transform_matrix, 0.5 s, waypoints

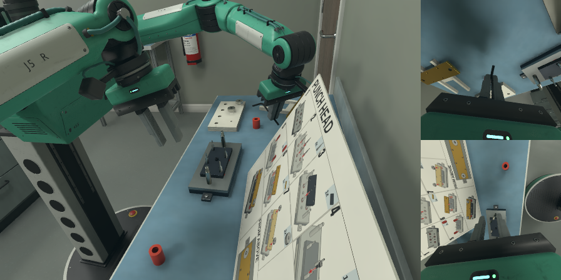R 495 -215 210, 25 2 -97, -96 -9 -25, 26. L 667 89 95, -22 29 -93, -80 -60 1, 4. Base. Camera 708 -582 454, -29 79 -54, 96 26 -13
right matrix: 0.093 -0.963 0.254 0.495 -0.996 -0.091 0.018 -0.215 0.006 -0.255 -0.967 0.210; gripper: 0.026
left matrix: 0.553 -0.803 -0.225 0.667 -0.747 -0.596 0.293 0.089 -0.369 0.006 -0.929 0.095; gripper: 0.004
base: 0.000 0.000 0.000

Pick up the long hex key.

right matrix: 0.827 -0.519 0.216 0.505 -0.562 -0.760 0.327 -0.147 -0.006 -0.391 -0.920 0.208
left matrix: 0.851 -0.055 -0.522 0.625 -0.048 -0.998 0.027 0.092 -0.522 0.002 -0.853 0.113; gripper: 0.000
